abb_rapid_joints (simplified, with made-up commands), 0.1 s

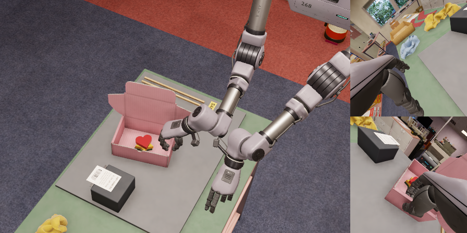R joints 15 -4 63 -42 -73 87, 502 -331 72, 0 0 -100, 26 -97 0, 11, tips 14 33 124, 22 59 125, 5 59 125, -12 43 55, -28 40 51. L joints 53 -23 10 139 34 -138, 624 -90 107, 0 0 -100, -100 0 0, 96, tips 15 12 123, 26 -105 124, 5 -106 125, -11 -40 66, -27 -37 59. Torso joints 727. Base. Camera 1505 107 1595, -58 -25 -77, -45 89 6
T_ROB_R: MoveAbsJ [14.6,-4.4,63.1,-42.4,-72.6,87.3], v10, fine, tool0;
T_ROB_R: g_MoveTo 11.3;
T_ROB_R: Set_thumb [14.1,32.9,124.0];
T_ROB_R: Set_index [21.5,59.4,125.1];
T_ROB_R: Set_middle [5.0,59.0,125.3];
T_ROB_R: Set_ring [-11.8,42.8,55.4];
T_ROB_R: Set_little [-27.7,39.8,51.2];
T_ROB_L: MoveAbsJ [52.7,-22.6,10.2,138.8,34.2,-137.7], v10, fine, tool0;
T_ROB_L: g_MoveTo 96.0;
T_ROB_L: Set_thumb [15.0,12.3,123.0];
T_ROB_L: Set_index [25.9,-105.4,124.4];
T_ROB_L: Set_middle [5.0,-106.2,125.3];
T_ROB_L: Set_ring [-11.3,-40.2,66.1];
T_ROB_L: Set_little [-27.0,-37.3,59.3];
Set_torso [726.7];
Set_base [0.0,0.0,0.0];

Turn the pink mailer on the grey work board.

T_ROB_R: g_MoveTo 29.1;
T_ROB_R: Set_thumb [15.2,23.7,124.0];
T_ROB_R: Set_index [22.5,67.6,125.1];
T_ROB_R: Set_middle [5.0,68.2,125.4];
T_ROB_R: Set_ring [-11.8,41.7,61.1];
T_ROB_R: Set_little [-27.7,38.8,55.3];
T_ROB_L: Set_thumb [15.0,11.9,123.1];
T_ROB_L: Set_ring [-11.1,-39.5,66.1];
T_ROB_L: Set_little [-26.9,-37.3,59.3];
Set_base [0.0,-0.1,0.0];
